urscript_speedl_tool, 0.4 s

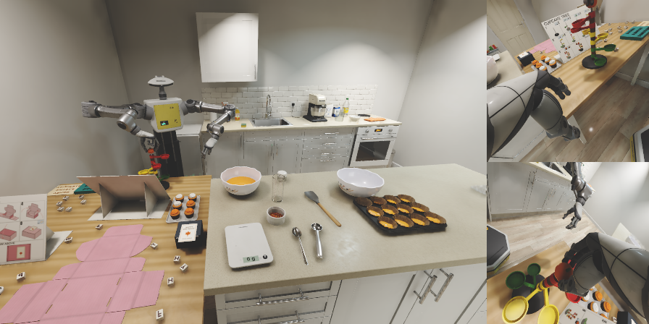R -632 482 1286, 0 100 0, 87 0 50, 34, tips 14 23 134, 27 74 135, 7 72 135, -11 47 60. L -313 626 1538, -31 95 8, 27 0 96, 73, tips 11 -6 134, 26 -95 135, 7 -95 135, -11 -43 71. Base. Camera 779, 0 41 91, 100 1 0

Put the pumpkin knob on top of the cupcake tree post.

speedl(in_tool([-0.007, 0.002, 0.001, 0.00, 0.00, 0.00]), a=5) # right
rq_move(209) # right
set_thumb([0.003, 0.002, 0.000]) # right
set_index([0.000, 0.000, 0.000]) # right
set_middle([0.000, 0.000, 0.000]) # right
set_ring([0.000, 0.000, 0.000]) # right
speedl(in_tool([0.000, 0.000, 0.000, 0.00, 0.00, 0.00]), a=5) # left
rq_move(74) # left
set_thumb([0.000, 0.000, 0.000]) # left
set_index([0.000, 0.000, 0.000]) # left
set_middle([0.000, 0.000, 0.000]) # left
set_ring([0.000, 0.000, 0.000]) # left
set_base([0.000, 0.000, 0.000])
